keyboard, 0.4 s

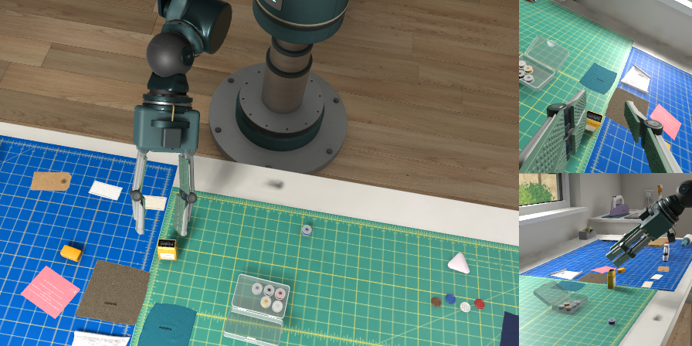R -107 952 452, -3 64 -77, -95 -26 -18, 62. Camera 1082, 7 86 51, 100 -8 0

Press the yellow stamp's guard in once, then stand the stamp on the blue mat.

> d2 f13 s23
